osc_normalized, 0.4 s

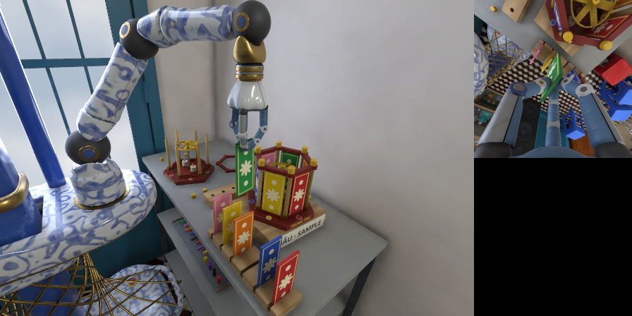R 369 -351 322, -1 -1 -100, 14 -99 0, 2, tips 0 -11 147, 5 5 145, -6 5 146. Base. Camera 54 -745 542, 52 72 -46, 81 -58 2

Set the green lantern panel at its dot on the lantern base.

[0.203, 0.553, -0.102, 0.017, 0.004, 0.181, 0.92, 0.000, 0.000, 0.000, 0.001, -0.007, 0.000, -0.012, -0.009, 0.003, 0.000, 0.000, 0.000]
